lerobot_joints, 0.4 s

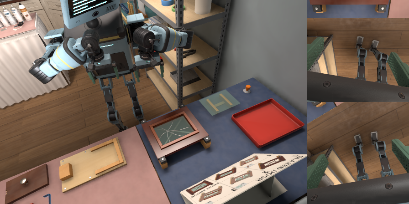R joints 121 4 -67 88 96 -114 87, 432 31 338, 0 0 -100, 0 -100 0, 110. L joints 119 45 -67 101 99 -115 58, 478 252 329, 0 0 -100, 0 -100 0, 110. Torso joints 432. Base. Camera 1189 208 904, -68 4 -73, 17 98 -11
{"right_j1.pos": 120.9, "right_j2.pos": 3.8, "right_j3.pos": -66.7, "right_j4.pos": 87.9, "right_j5.pos": 96.5, "right_j6.pos": -113.8, "right_j7.pos": 86.9, "right_grip.pos": 100, "left_j1.pos": 119.1, "left_j2.pos": 45.5, "left_j3.pos": -66.9, "left_j4.pos": 100.6, "left_j5.pos": 99.3, "left_j6.pos": -115.4, "left_j7.pos": 58.0, "left_grip.pos": 100, "t1.pos": 431.8, "forward.pos": 0.0, "left.pos": 0.0, "turn_left.pos": 0.0}

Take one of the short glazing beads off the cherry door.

{"right_j1.pos": 121.1, "right_j2.pos": 3.1, "right_j3.pos": -67.0, "right_j4.pos": 86.7, "right_j5.pos": 96.2, "right_j6.pos": -113.7, "right_j7.pos": 86.3, "right_grip.pos": 100, "left_j1.pos": 118.9, "left_j2.pos": 45.8, "left_j3.pos": -67.0, "left_j4.pos": 100.1, "left_j5.pos": 99.1, "left_j6.pos": -115.3, "left_j7.pos": 57.2, "left_grip.pos": 100, "t1.pos": 431.8, "forward.pos": 7.5, "left.pos": 7.1, "turn_left.pos": 0.0}
